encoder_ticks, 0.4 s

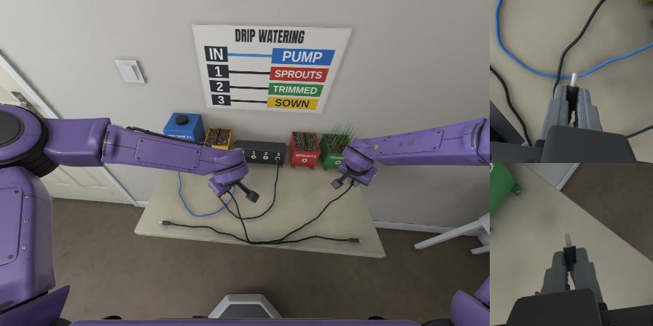R joints 142 31 7 108 83 55 -98, 514 -400 98, 18 -39 -90, -75 -65 13, 12. L joints 118 23 62 115 63 85 -73, 461 65 137, 32 14 -94, 65 -75 11, 13. Torso joints 779. Base. Head 0 49. Camera 128 0 642, 66 0 -75, 0 -100 0
3659,2406,2131,3276,2994,2673,932,12,3395,2313,2748,3360,2761,3020,1212,13,779,0,0,2048,2049,2603

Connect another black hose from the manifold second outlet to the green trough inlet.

3627,2410,2140,3240,2977,2606,784,0,3305,2179,2780,3141,2777,2907,1038,0,780,0,0,2048,2050,2603
